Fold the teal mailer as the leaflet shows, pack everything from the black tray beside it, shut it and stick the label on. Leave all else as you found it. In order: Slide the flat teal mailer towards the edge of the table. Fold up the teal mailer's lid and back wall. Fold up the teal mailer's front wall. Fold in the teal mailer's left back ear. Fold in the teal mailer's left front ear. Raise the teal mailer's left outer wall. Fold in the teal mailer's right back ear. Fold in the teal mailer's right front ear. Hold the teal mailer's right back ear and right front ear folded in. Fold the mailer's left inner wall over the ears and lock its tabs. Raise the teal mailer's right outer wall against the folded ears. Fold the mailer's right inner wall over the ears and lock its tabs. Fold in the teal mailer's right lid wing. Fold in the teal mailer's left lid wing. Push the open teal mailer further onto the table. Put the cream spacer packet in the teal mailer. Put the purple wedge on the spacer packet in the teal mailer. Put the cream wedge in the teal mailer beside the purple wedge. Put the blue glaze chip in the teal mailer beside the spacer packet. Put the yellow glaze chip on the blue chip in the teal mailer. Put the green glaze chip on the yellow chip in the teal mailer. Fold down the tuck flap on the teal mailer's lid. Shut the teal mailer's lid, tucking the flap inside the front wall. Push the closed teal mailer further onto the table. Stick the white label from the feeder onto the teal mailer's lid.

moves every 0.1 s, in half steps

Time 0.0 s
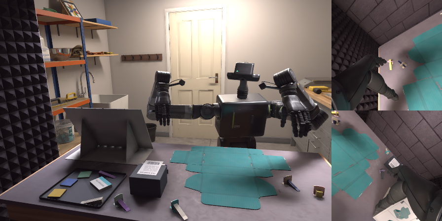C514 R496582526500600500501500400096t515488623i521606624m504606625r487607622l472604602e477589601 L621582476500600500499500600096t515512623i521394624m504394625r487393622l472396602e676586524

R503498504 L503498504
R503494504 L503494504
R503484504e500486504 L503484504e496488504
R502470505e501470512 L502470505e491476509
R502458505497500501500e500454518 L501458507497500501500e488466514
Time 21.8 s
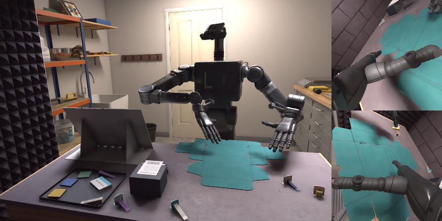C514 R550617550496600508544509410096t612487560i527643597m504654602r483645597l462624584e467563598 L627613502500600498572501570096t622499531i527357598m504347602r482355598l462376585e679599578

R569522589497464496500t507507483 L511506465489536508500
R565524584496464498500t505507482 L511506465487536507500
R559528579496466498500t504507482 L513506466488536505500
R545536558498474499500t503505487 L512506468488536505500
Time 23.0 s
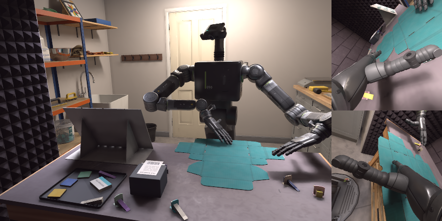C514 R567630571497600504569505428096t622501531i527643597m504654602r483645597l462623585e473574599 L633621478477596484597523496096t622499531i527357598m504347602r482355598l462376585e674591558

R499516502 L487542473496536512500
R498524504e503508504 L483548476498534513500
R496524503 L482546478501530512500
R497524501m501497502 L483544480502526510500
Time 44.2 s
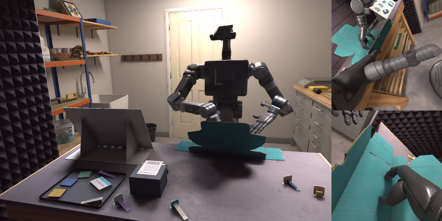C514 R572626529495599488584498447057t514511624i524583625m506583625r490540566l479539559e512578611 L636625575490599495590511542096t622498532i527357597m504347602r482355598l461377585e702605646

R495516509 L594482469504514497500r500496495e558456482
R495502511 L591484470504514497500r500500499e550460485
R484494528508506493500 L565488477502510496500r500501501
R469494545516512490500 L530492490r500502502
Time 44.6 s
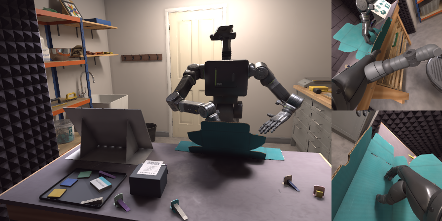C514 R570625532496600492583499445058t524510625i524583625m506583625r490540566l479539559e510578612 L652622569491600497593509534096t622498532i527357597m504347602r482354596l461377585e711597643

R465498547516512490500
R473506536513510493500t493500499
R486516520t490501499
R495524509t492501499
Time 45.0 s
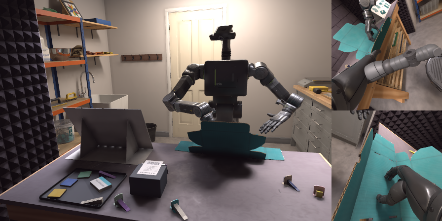C514 R567626538500600499580499440057t521511624i524583625m506583625r490540566l479539559e505580617 L652622570492600497593509534096t622498532i527357597m504347602r483355597l461377585e712597643

R496526503502500501500t492499500
Rt492500500
Rt492500500
Rt491501500
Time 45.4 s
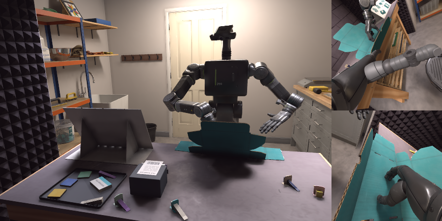C514 R567626539500600499580499439057t519510624i523582625m506582625r490540566l479539559e505580617 L652622570492600497593509534096t622498532i527357597m504347602r483355597l461377585e712596643

Rt490501500i501501500
Rm501501501
Rt489501500i501502501
Rt488501500 L496500494
Rt488501500 L496502494
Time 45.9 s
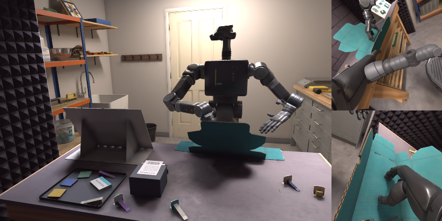C514 R567626539500600499579499439057t516510624i524582626m506583625r490540566l479539559e505580617 L652622570492600497593509534096t622498532i527357597m504347602r483355597l461377585e712597642

hold
hold
hold
Lt499502501i500500501
Rt490501499 Lt493510525i499507509m501505505r500505505l501500501
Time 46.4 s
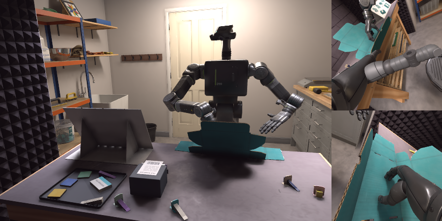C514 R567626539500600500579499439057t516511625i524582626m507583625r490540566l479539559e505580616 L652622570492600497593509534096t622499533i527357597m504347602r483355597l461377585e712597642

Ri501503499 Lt474518554i498519518m501518514r501537522l502512510
Lt447518571i498529523m502534520r505585512l511554518
Rt491501499 Lt420508564i498528518m502536516r507596470l516580493
Ri499500500m500502501 Lt423497540m501526510r506565450l513568467
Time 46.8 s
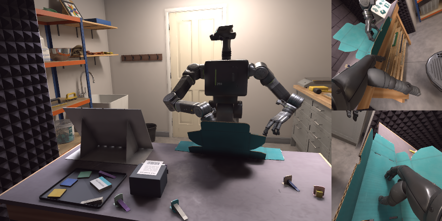C514 R567626538500600500579500439059t514510624i525585625m506582625r490540566l479539559e505580616 L652622570492600497593509535096t556519614i524388622m506383623r489453595l467449594e712597642

Ri499498500 Lt449493517i499511505m500515504l513530459
Li500503501m500507501l506504477
Lt489498501r500500494l501500492
Rt492502499m500503501 Lt493499500l501500497 B500501499
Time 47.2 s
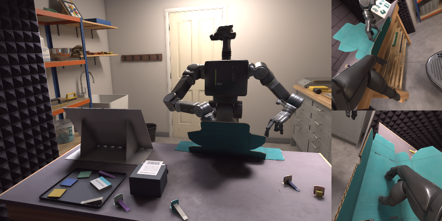C514 R567626539500600499579500439058t514510624i524583625m506582625r490540566l479539559e505580616 L652622570492600497593509535096t520513623i524397625m506394625r490460569l479461561e712597642

R493524501500496500500 Lr500500498l500500498 B501503496
R495524502500494500500t493502500 Lr500500499 B502506492
R496524503502492501500 B502509488
R496524503502492501500 B503511486
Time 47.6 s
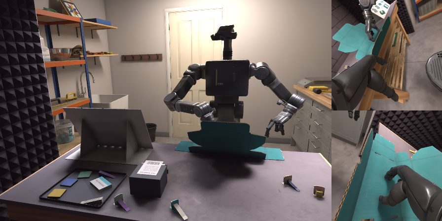C514 R567626539500600499580500440057t513511624i524583625m506584625r490540566l479539559e506580617 L652622568492600497594509533096t515512623i524397625m506394625r490460566l479461560e713597639

R496524503t494501500 B503511487
R495526502500494500500 B502508490
Rt495502500m501503502
R490524502i500501501
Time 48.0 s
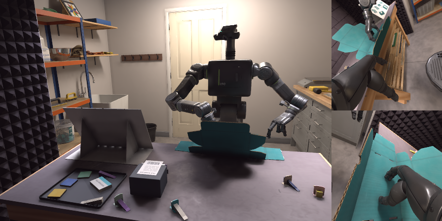C514 R567626538500600499580500440058t514510624i524583625m506582625r490540566l479539559e508580618 L652622564492600497595509530096t515512623i524397625m506394625r490460566l479461560e716597633

Rt495503500
hold
Rt495501500m500503501
hold
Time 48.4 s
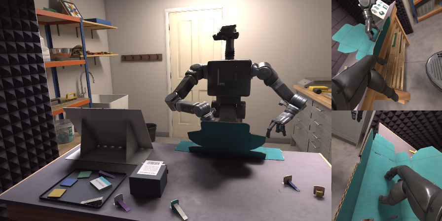C514 R567626539500600499580499440057t514511625i524583626m507583626r490540566l479539559e508580618 L652622564492600497595509530096t515512623i524397625m506394625r490460566l479461560e716597634

hold
R493526501
Rt496501499i500500499
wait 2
R496504498500500500500m500503501
R496514500502500501500t497501500
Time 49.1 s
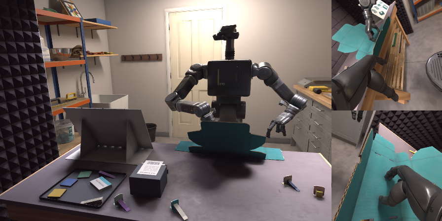C514 R567626539500600499580499440057t513511624i523583625m507583625r490540566l479539559e508580618 L652622564492600497595509530096t515512623i524397625m506394625r490460566l479461560e716597634

R494526499
R493528501t502500501m499503501
Rt503500501
hold
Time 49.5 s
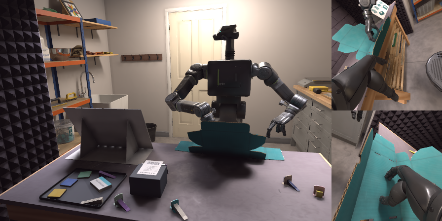C514 R567626538500600499580499440057t511511624i523583625m507583625r490540566l479539559e508580618 L652622565492600497595509530096t515512623i524397625m506394625r490460566l479461560e716597634

R493528501503500499500t504500501
Rt505500501
R494528504503500499500t505500501
Rm499503501 L490496475501500498500
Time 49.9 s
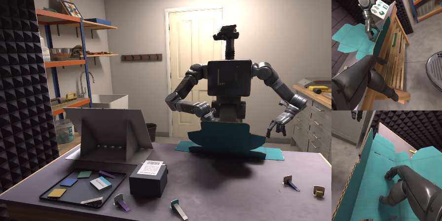C514 R567626538500600499580500440057t513511624i523583625m507583625r490540566l479539559e508580618 L652622564492600497595509530096t515512623i524397625m506394625r490460566l479461560e716597634

Rt506500500 L479492436502500496500
L468488403503500495500
Rt507499500 L465488388501502494500e460500384
Rt507499501i500500501 L465486388500502496500e448500391
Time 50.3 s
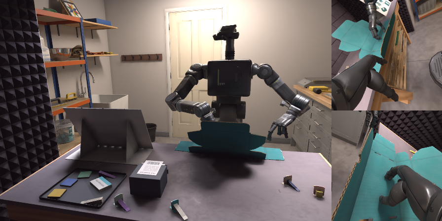C514 R567626538500600499580500440057t513511624i523583625m507583625r490540566l479539559e508580618 L647621549495600499595505529096t515512623i524397625m506394625r490460566l479461560e711596616

Rt507499501 L462486389500502496500
Rt507499501 L464486390500500496500
Rt507499501 L464486390501500494500
L463488392
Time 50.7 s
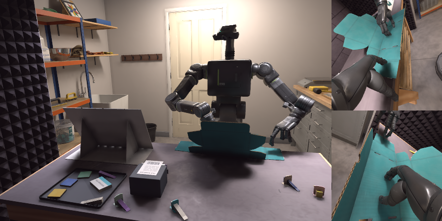C514 R567626538500600499580499440057t514511624i524582626m506584625r490540566l479539559e508580618 L641618527498600500596502529096t515512623i524396625m506394625r490460566l479461560e699594596

Rt508499501m499502501 L461494391500504496500
L461504395499508497500
L457514395499512497500
L457522407498514499500
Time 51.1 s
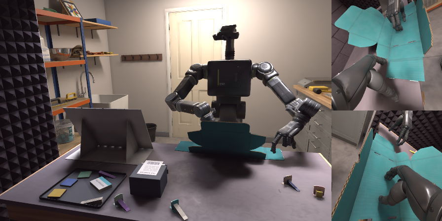C514 R567626538500600499580500441057t514511625i524582626m506583625r490540566l479539559e508579618 L634619506500600501597500524096t515512623i524396625m506394625r490460566l479461560e684587578

Rt508499500 L460522419497514501500
L466520429497512501500
Ri500501499m500501501 L464516451498510499500
Rt508500500 L460510482
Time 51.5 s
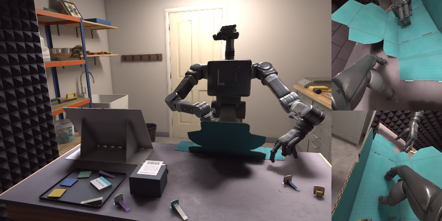C514 R567626538500600499580499441057t514510624i524582626m506583625r490540566l479539559e508580618 L628622493500600501599500516096t515512623i524396625m506394625r490460566l479461560e668575566

L457506505
L454502515
Ri500500501 L467506526
Rt508500501 L490516542
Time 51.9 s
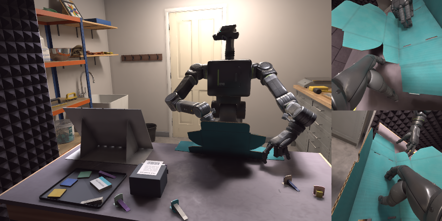C514 R566626537500600499580499441058t515510624i524583625m507583625r490540566l479539559e508580618 L619624493501600501599499514096t515512623i524396625m506394625r490460566l479461560e665577567

L512510555499496502500
L520490562500492500500i500498499
Rt507500501 L513470563500488500500
Rm499501501 L500462563500484500500i501497499
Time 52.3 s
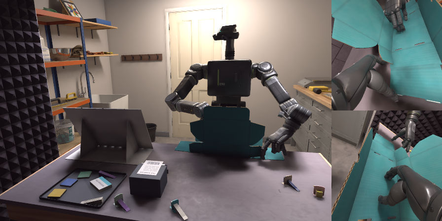C514 R567626537500600499580499441058t515510625i524583626m507583625r490540566l479539559e508579618 L621623505501600500598499519096t515512623i523397625m506394625r490460566l479461560e675587576

L484464563502482501500
Ri499500499 L471468562502480501500i501495498
Rt504501500m499500500 L458474557500482500500i501496499
Rt501507500i500496500m500496500r500501499l500500499 L450482551500482500500
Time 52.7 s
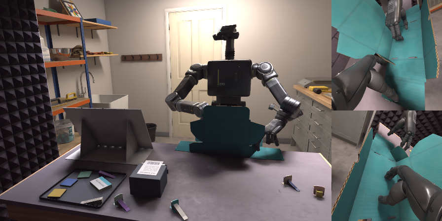C514 R567626537500600499580500441058t515510625i524583625m506583625r490540566l479539559e508579618 L618617515500600500595500531096t515512623i523395624m506394625r490460566l479461560e680593582

Rt501513499i500493500m500493499r500500497l501500497 L440494544500484500500
L434508534502488501500
Rt501511499i500496500m500495499r500500497 L431520521502490501500
Rt501507500i500497500m500501500r500500497l501500497 L434532507500490500500
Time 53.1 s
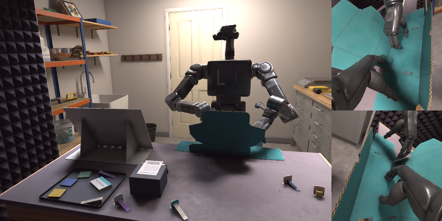C514 R566626538500600500580500440052t514512624i523582625m506577624r490540563l479539557e508579618 L607617523500600500592500540096t515512623i524393624m506394625r490460566l479461560e675597585

Rt501505500i500498500m500503501 L449530499500492500500i501499500
Rt501503500i500499500m500503501r500501498l500501498 L472518497i500501500
Rt501502500 L513500497500502500500
Rt501501500m500503500r499501500l500501501 L560486497500506500500i499502501
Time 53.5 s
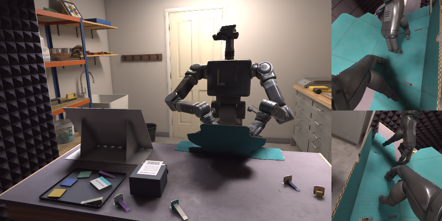C514 R566626538500600500580500440053t514512624i524582625m506579625r490541560l479540554e508579618 L599621524500600500590500544096t515512623i524395625m506394625r490460566l479461560e671598585

Rr500500501 L594480487500510500500
Rr500500502l500500502 L605484470500510500500
Rt501501500i500500501r500500502l500499502 L604494481499504502500
Rt501501501r500500502 L599502521498496504500e576510549
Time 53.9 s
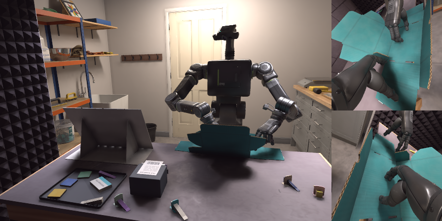C514 R566626538500600500580500440055t514511624i523581625m506581625r490541562l479540556e508580618 L615618520500600500592500539096t515512623i524394624m506394625r490460566l479461560e683595586

Rr500500502 L600506559496488507500
Rt501501501i500502500l500500501 L598506576496486507500
L585510585495484509500
L560516599495480511500e573516631
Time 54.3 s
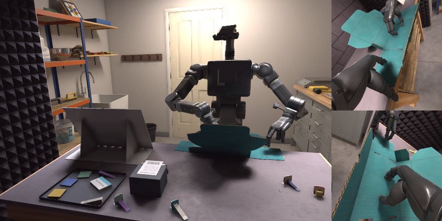C514 R566626538500600500580500440055t513511624i523581625m506582625r490541564l478539557e508580618 L637620534494600496588507547096t515512623i524394624m506394625r490460566l479461560e702599605

L538522611494478513500e553518648
Rr500500501l501500501 L527524619494476513500e537516662
L506522599495480509500e512514636
L476516562498482504500e483522579
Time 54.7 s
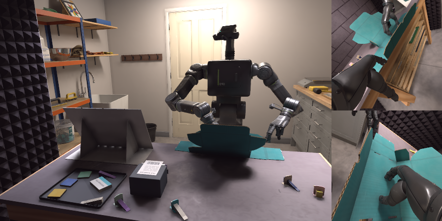C514 R566626538500600500580500440055t513512624i523581625m506582625r490541565l479539558e508579618 L643624555487599490579517559096t515512623i524394624m506394625r490460566l479461560e710602634

L448510528500486500500
L436510515500488500500
L445506497503490499500
L463502470
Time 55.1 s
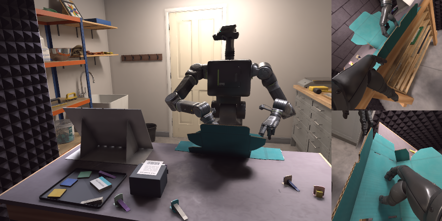C514 R566626538500600500580500440055t513512624i523581625m506582625r490541565l479539558e508580618 L633626559487599488573517566096t515512623i524394624m506394625r490460566l479461560e701608638

L475492447504500496500
L478478442507506490500
L471466443511512488500
L461460449511518488500m500499500
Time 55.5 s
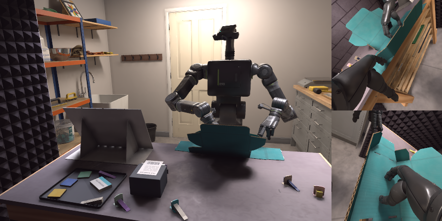C514 R566626538500600500580500440055t513512624i523581625m506582625r490541565l479539558e508580618 L628623550492599493576510564096t515512623i524394624m506394625r490460566l479461560e697608621

L451466460510522489500
L441474470508524488500
L436488485506524492500e447492435
L433500500503522495500e450500461
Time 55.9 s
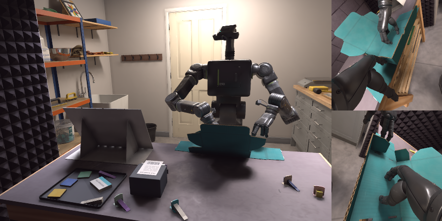C514 R566626538500600500580500440055t513511624i523581625m506582625r490541565l479539558e508579618 L619617544499600500585501552096t515512623i523396625m506394625r490460566l479461560e688605603

L438516516501524498500i501497499
L446528527500528500500
L462528526500526500500i501498499
hold
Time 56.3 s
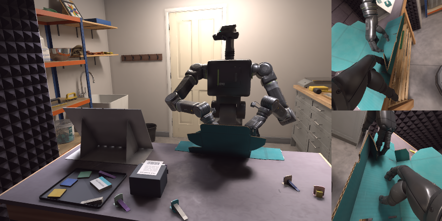C514 R566626538500600500580500440055t514512624i523581625m506582625r490541565l479539558e508579618 L609621547500600500592500538096t515512623i523394624m506394625r490460566l479461560e683606601

L505500494500498500500i501499500
L530490475499482502500
L559488467499474502500
L585490473497476505500
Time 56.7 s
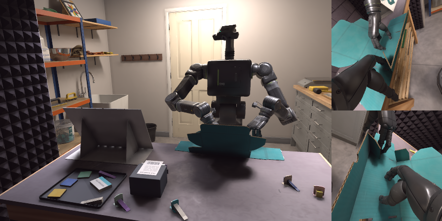C514 R566626538500600500580500440055t514512624i523581625m506582625r490541565l479539558e508579618 L613621545500600500590500544096t515512623i524393624m506394625r490460566l479461560e685606602

L591502501495482511500e569502564
L582512541489486517500i500501500e574510607
L565526571487486521500e567512643
L552532584487486522500e555504662
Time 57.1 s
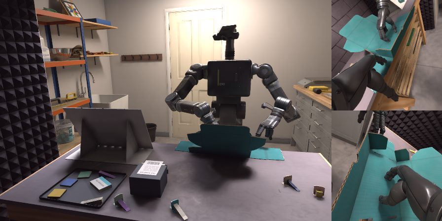C514 R566626538500600500580500440055t514511624i523581625m506582625r490541565l479539558e508580618 L628622548491599495585510552096t515512623i524394624m506394625r490460566l479461560e699607620

L536546574486482520500
L520560557487474516500
L508572542488470514500
L503576538487468513500
